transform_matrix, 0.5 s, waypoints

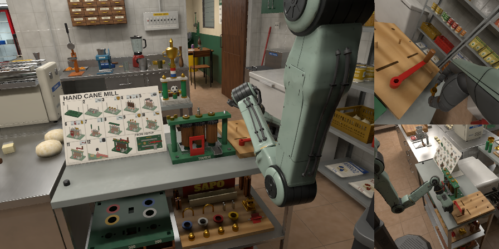R 360 -304 39, -1 0 -100, -28 -96 0, 22, tips 20 28 148, 19 86 150, 8 52 77, -13 50 70. Camera -122 492 515, 71 -59 -39, -66 -75 -5
matrix: 0.959 -0.282 -0.006 0.360 -0.282 -0.959 0.003 -0.304 -0.006 -0.002 -1.000 0.039; gripper: 0.022; thumb: 0.020 0.028 0.148; index: 0.019 0.086 0.150; middle: 0.008 0.052 0.077; ring: -0.013 0.050 0.070

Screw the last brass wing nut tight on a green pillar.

matrix: 0.998 0.057 -0.009 0.420 0.057 -0.998 0.007 -0.292 -0.008 -0.007 -1.000 0.100; gripper: 0.007; thumb: 0.021 0.040 0.146; index: 0.021 0.074 0.148; middle: 0.008 0.053 0.077; ring: -0.013 0.051 0.068
